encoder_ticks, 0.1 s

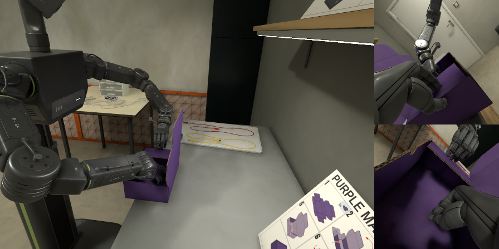R joints 59 40 -90 93 93 -35 -42, 466 -56 833, 2 10 -99, 17 98 11, 0, tips 11 41 102, 17 37 104, 4 41 104, -10 42 102, -23 44 92. L joints 61 56 -92 99 -36 36 88, 433 102 902, 2 -45 -89, -3 89 -45, 22, tips 12 -23 104, 16 -57 106, 3 -57 106, -10 -56 102, -23 -58 92. Torso joints 772. Base. Camera 655 -718 1392, -10 91 -40, 99 12 3
2715,2504,1028,3102,3104,1654,1576,0,11,41,102,17,37,104,4,41,104,-10,42,102,-23,44,92,2745,2680,1001,3177,1636,2460,3047,22,12,-23,104,16,-57,106,3,-57,106,-10,-56,102,-23,-58,92,772,0,0,2048

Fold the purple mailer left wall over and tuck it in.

2706,2498,1026,3087,3109,1657,1561,0,17,66,86,15,24,96,4,33,100,-10,42,102,-23,43,92,2787,2652,941,3164,1571,2439,3112,20,12,-22,104,17,-56,105,3,-54,105,-10,-56,102,-23,-57,92,771,0,0,2048
